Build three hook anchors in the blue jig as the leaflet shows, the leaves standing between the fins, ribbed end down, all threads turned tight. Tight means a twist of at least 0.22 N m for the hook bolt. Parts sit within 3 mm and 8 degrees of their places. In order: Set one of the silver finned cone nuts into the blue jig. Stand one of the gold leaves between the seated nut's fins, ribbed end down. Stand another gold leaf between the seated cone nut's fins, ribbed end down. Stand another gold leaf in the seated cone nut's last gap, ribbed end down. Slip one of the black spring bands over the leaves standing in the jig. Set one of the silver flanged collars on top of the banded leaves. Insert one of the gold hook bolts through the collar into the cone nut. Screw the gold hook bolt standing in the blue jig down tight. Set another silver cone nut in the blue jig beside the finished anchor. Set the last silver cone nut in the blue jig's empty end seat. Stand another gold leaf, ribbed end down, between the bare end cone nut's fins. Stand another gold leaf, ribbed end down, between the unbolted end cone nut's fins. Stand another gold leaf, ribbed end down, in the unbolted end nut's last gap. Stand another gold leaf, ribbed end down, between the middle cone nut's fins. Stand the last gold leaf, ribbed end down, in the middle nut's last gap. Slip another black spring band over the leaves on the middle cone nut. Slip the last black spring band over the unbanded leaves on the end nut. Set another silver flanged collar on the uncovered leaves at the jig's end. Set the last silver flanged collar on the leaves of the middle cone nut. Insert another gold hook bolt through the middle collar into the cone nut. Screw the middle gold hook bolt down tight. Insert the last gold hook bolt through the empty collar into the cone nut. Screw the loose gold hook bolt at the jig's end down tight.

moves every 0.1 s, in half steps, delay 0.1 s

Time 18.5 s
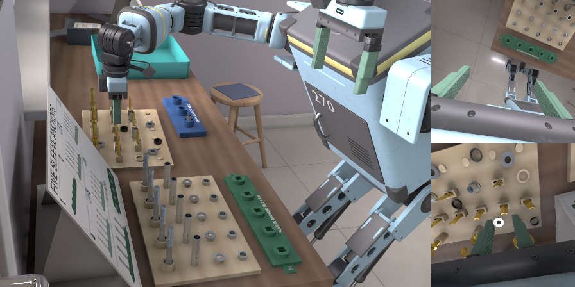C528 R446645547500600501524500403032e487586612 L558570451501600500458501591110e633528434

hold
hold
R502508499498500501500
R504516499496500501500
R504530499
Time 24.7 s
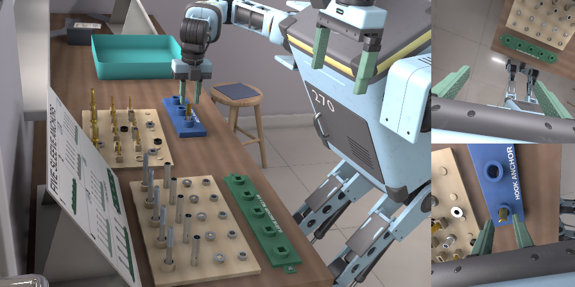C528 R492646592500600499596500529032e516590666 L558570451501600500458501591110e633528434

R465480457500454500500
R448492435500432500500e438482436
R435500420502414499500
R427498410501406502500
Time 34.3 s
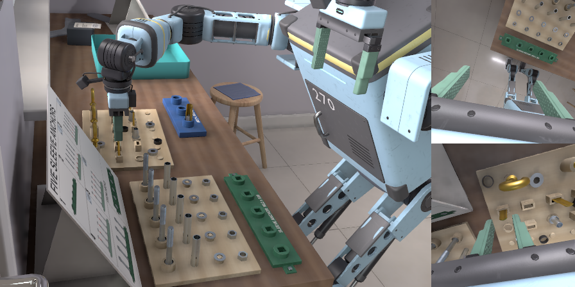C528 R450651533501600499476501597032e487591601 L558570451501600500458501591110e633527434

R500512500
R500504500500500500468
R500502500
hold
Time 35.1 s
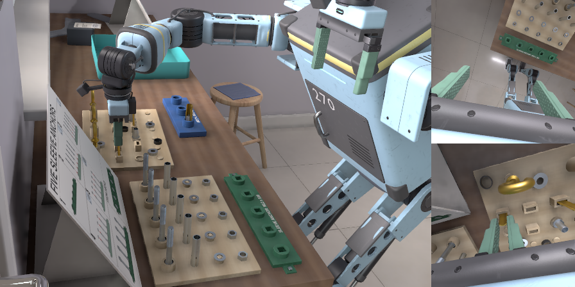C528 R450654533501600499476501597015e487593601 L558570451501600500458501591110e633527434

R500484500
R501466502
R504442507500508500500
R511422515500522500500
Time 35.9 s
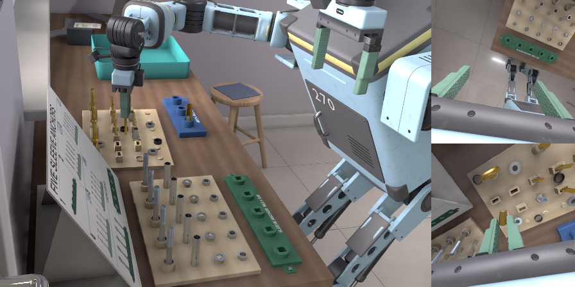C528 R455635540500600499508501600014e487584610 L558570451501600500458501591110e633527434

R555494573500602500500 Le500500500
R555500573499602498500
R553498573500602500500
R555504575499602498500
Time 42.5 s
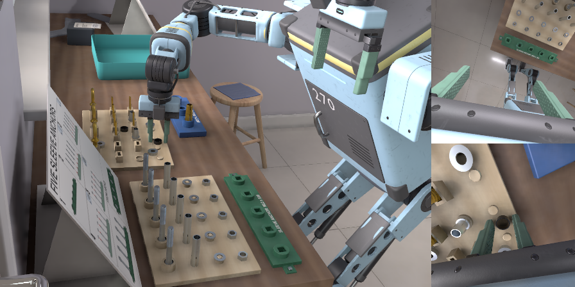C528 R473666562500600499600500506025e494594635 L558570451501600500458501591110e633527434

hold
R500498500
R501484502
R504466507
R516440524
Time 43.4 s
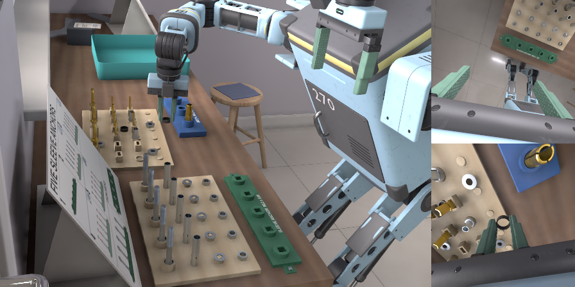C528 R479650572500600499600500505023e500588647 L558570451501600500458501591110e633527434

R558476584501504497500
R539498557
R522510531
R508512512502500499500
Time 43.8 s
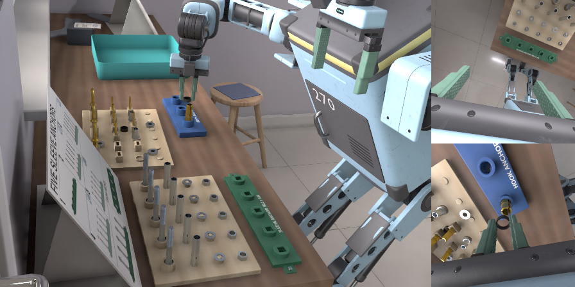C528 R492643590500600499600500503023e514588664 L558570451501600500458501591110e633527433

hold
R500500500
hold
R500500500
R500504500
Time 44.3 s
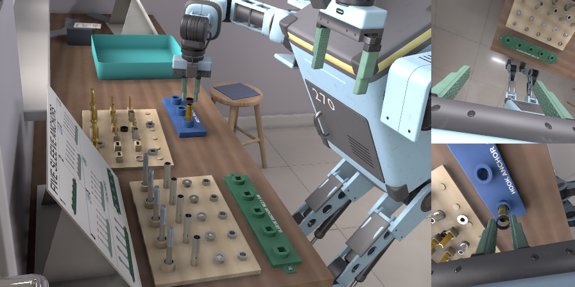C528 R493645591500600500600500503023e515589665 L558570451501600500458501591110e633527434

R500506500498500501500
R502506499
R502508499499500503500
R502510499
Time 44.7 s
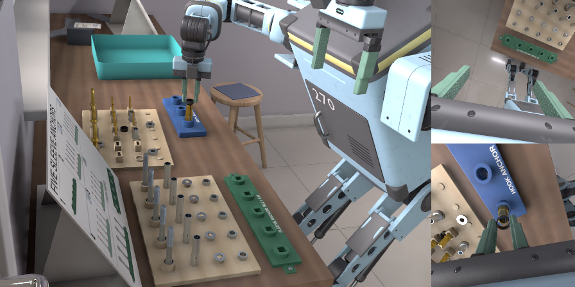C528 R493646591500600499600500503023e516589665 L558570451501600500458501591110e633527434

R500510500
R500510500
R499512498
R499512498
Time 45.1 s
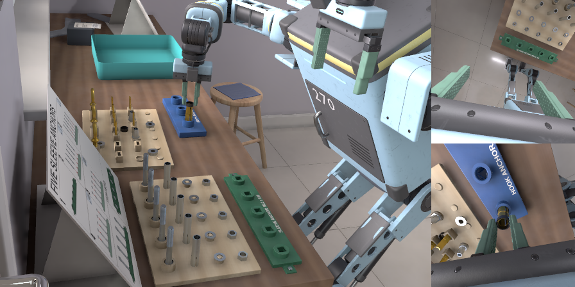C528 R493648591499600499600501503023e516589665 L558570451501600500458501591110e633527434

R500512500
R501512502
R501512502
R500512500
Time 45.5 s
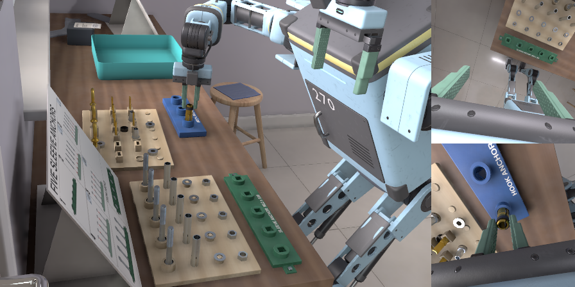C528 R493651591499600499600501503023e516590665 L558570451501600500458501591110e633527434

R500510500
R500510500
R500510500
R500508500
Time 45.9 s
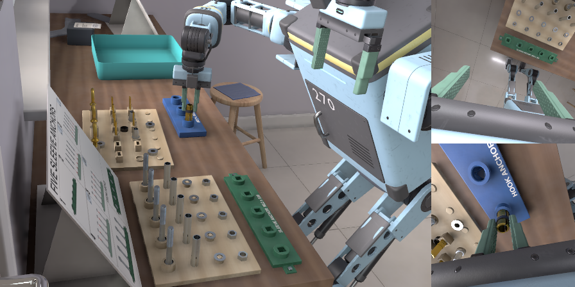C528 R493653591499600499600501503023e516591665 L558570451501600500458501591110e633527434

hold
hold
R500500500500500500511
hold
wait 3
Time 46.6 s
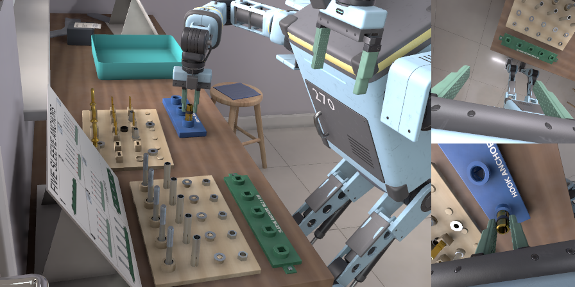C528 R493654591499600499600501503023e515591665 L558570451501600500458501591110e633527434

hold
R500490500500500500507
R500472500
R497462499
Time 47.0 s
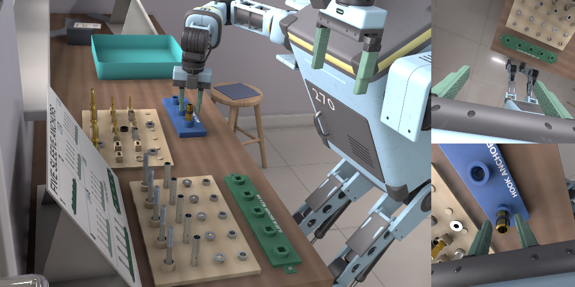C528 R493653591499600499600501503041e516591665 L558570451501600500458501591110e633527434

R496464499
R478474497e491486492
R452488494501498497500e480488483
R419500490501496497500e467494471
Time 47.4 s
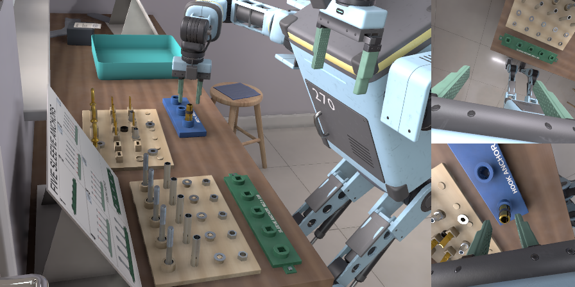C528 R491646591499600499600501503041e515589665 L558570451501600500458501591110e633527434

R393510486502496499500e457498457
R392522484500496500500e455496451
R414546488500496500500e463504457
R446554494e476514470
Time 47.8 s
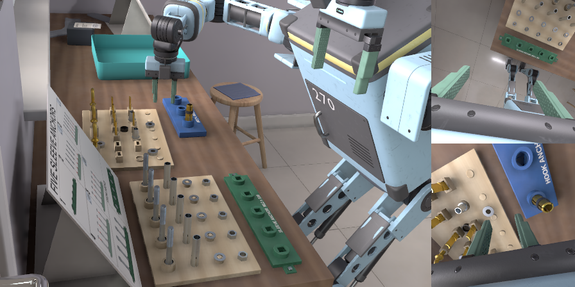C528 R471647588501600500600499506041e507587656 L558570451501600500458501591110e633527434

R476544497501498502500
R494528500
hold
hold
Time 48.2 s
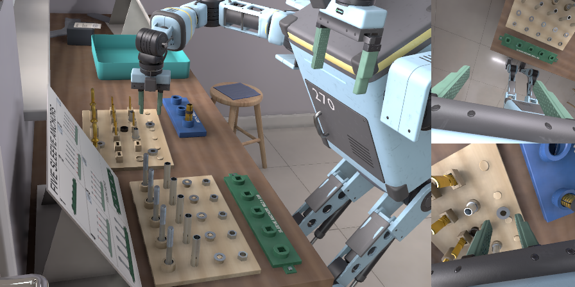C528 R464657587501600500600499507041e503590652 L558570451501600500458501591110e633527434

hold
R502508499
R502518499498502501500
R502532499
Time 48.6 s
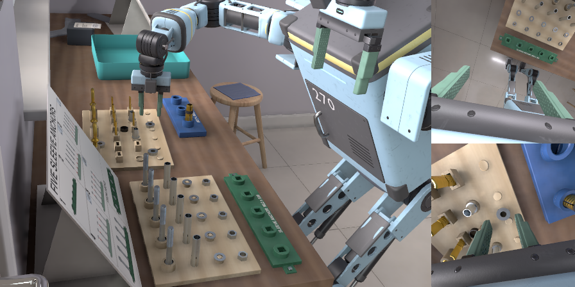C528 R464658587500600500600500507041e503590652 L558570451501600500458501591110e633527434

R501540502
R500536500
R500524500
R500512500
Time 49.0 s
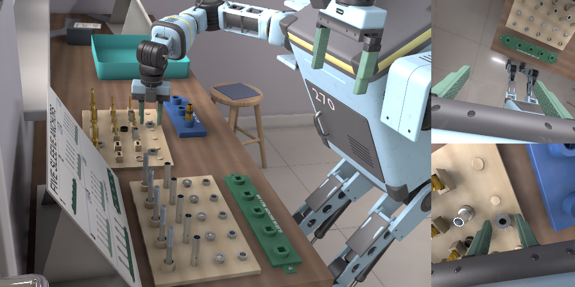C528 R464665587500600499600500506041e503593652 L558570451501600500458501591110e633527433

R500506500500500500460
hold
hold
hold
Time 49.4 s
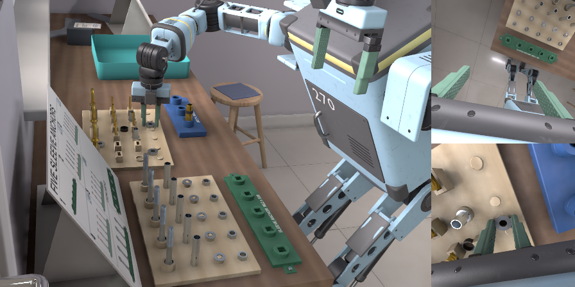C528 R464666587500600499600500506027e503593651 L558570451501600500458501591110e633527434

R500498500
R500486500
R503468501
R518444503
R537424505
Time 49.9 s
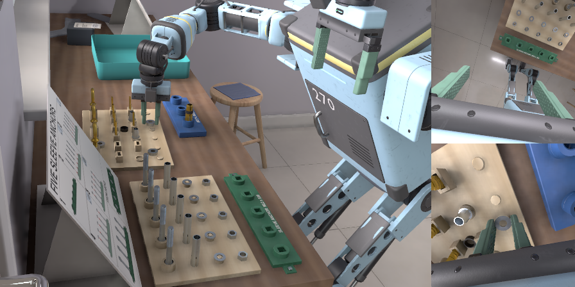C528 R464663587500600499600500506027e503592652 L558570451501600500458501591110e633527434

R570416509500502500500
R596422511500504500500
R603446513502504499500
R592470512502504499500
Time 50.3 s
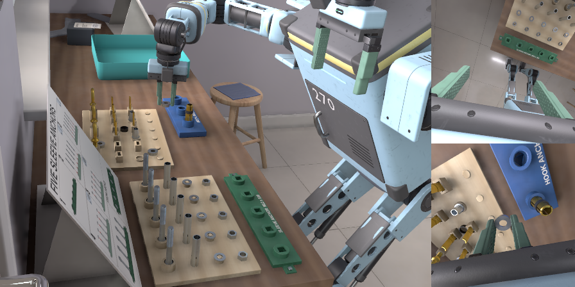C528 R478647589499600499600501505027e510589660 L558570451501600500458501591110e633527434

R563496507
R535510504
R515512501
R504504501499502498500
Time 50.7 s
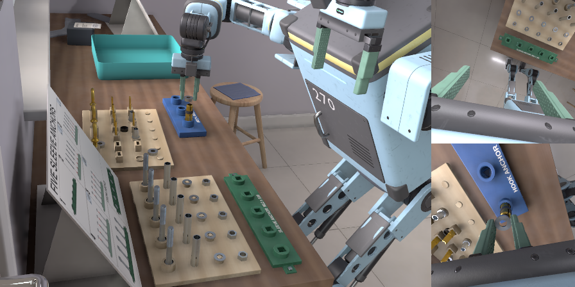C528 R492644591499600500600501503027e515589665 L558570451501600500458501591110e633527433

hold
R500500500500500500500
hold
R500504500
R499506498
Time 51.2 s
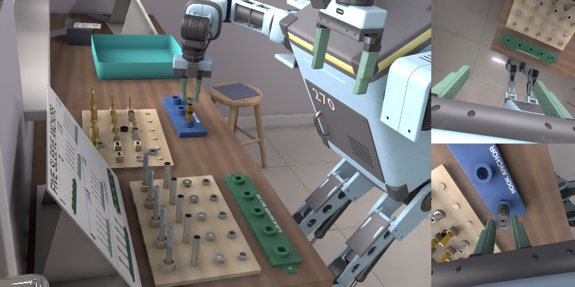C528 R493645591500600500600500503027e515589665 L558570451501600500458501591110e633527434

R499508498e498496501
R500508500e500496500
R500508500e500498500
R500510500
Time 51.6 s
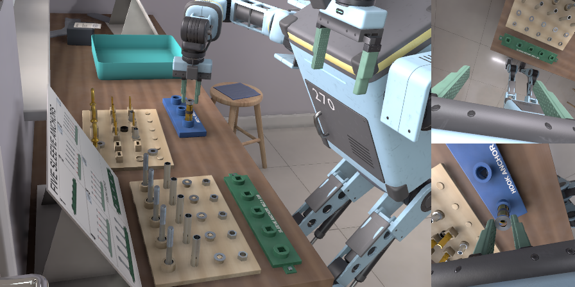C528 R493646591500600500600500503027e515589665 L558570451501600500458501591110e633527434

R500510500
R500508500
R500508500
R500508500
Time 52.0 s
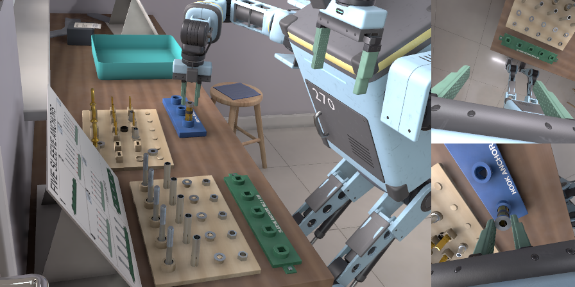C528 R493648591500600500600500503027e515589665 L558570451501600500458501591110e633527434

R500506500
hold
hold
R500500500
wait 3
R500500500500500500510
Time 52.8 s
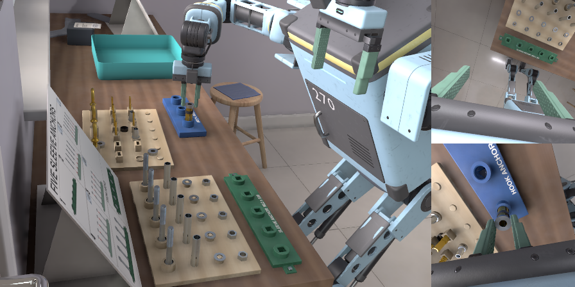C528 R493649591500600500600500503027e515589665 L558570451501600500458501591110e633527433

hold
hold
hold
R500494500
R498480501
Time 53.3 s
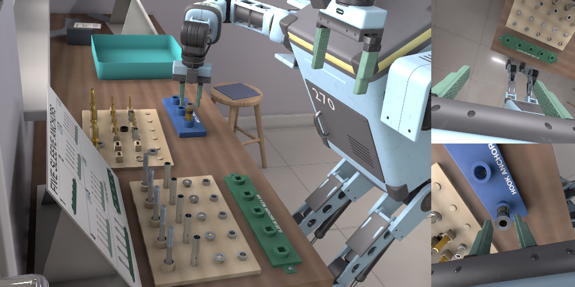C528 R493649591500600500600500503037e515589665 L558570451501600500458501591110e633527434

R494460496500508500500
R483434487500524500500
R470426472500542500500
R453446458500564500500
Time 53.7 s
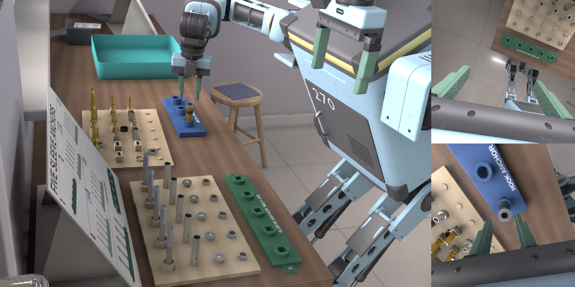C528 R491640590500600500600500495037e514587663 L558570451501600500458501591110e633527434

R441472447500582500497e450480442
R435490441500592500500e450480436 Le500498500
R432498440501594502500e451486432
R431500440501596502500e455492431
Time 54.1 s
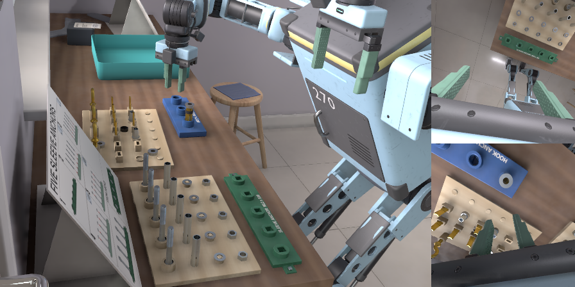C528 R480632579500600500582500442034e504583652 L558570451501600500458501591110e633527434

R430500440499596503500e461490431
R432502440499596503500e465490429
R432502440501596502500e468490426
R432500440501598502500
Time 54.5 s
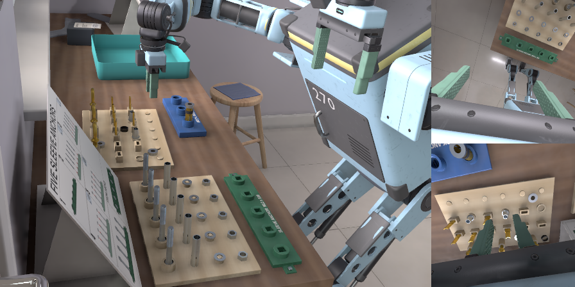C528 R465632566500600500524500403034e495581637 L558570451501600500458501591110e633527434

R430500440499598503500
R431500440499596503500
R431500440501596502500
R432500438501596502500
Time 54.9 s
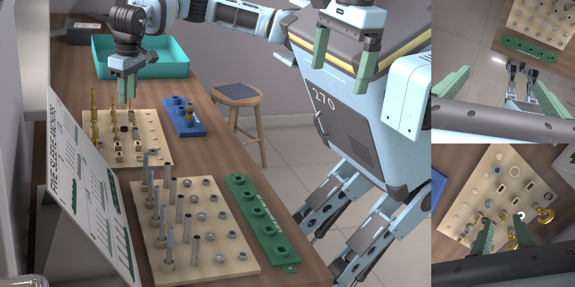C528 R450632553500600500454500411034e489580619 L558570451501600500458501591110e633527434

R436502443499592503500
R444500451499580503500
R457502463499560503500
R474510477501536502500
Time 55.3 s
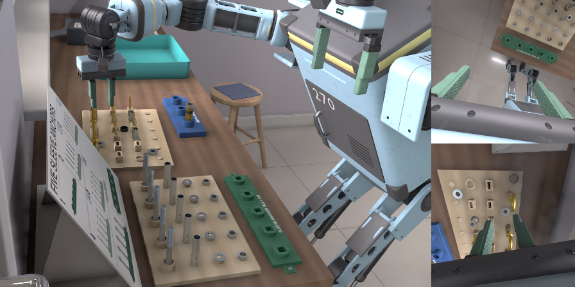C528 R437633540501600500409501459034e487581598 L558570451501600500458501591110e633527434

R486514490501518502500
R495510497500508500500
R498502501
hold
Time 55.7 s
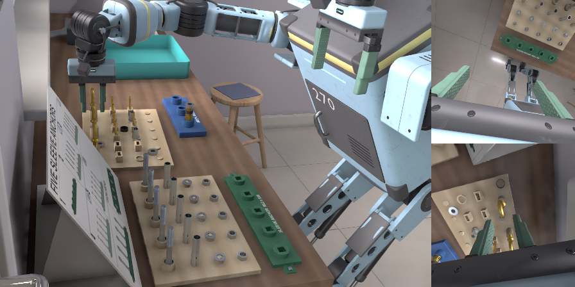C528 R433635537500600500403500476034e488582591 L558570451501600500458501591110e633527434

hold
R505508496499498503500
R508520493
R505540496
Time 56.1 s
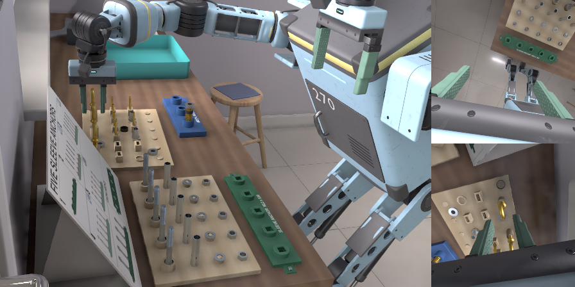C528 R434636537499600500403499476034e488582592 L558570451501600500458501591110e633527434

R502554499
R500562500
R500558500e499520498
R500544500
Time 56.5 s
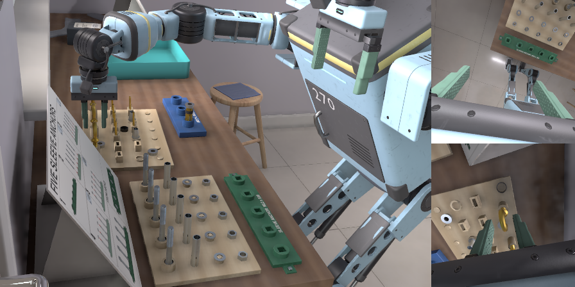C528 R434647536500600500403499476034e487587593 L558570451501600500458501591110e633527434

R500526500
R500514500
R500508500500500500466
hold
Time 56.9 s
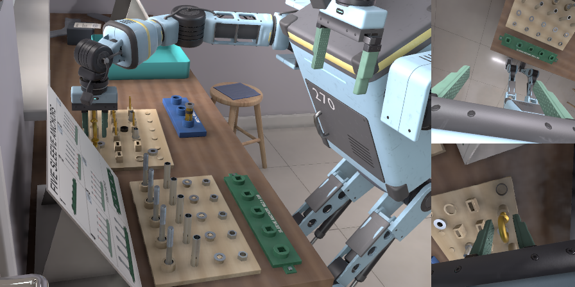C528 R434652536499600500403499476034e487590592 L558570451501600500458501591110e633527434

hold
hold
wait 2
R500496500
R500484500
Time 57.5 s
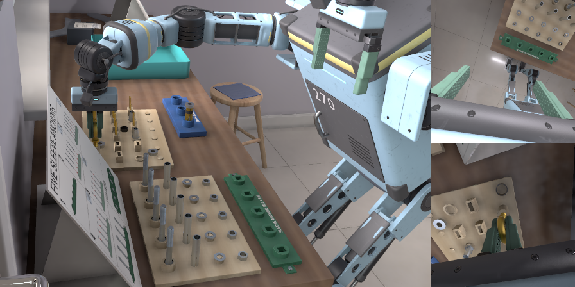C528 R434653536500600500403499476010e487590592 L558570451501600500458501591110e633527434

R500468500
R503442501500498500500
R511422509
R529414526500494500500
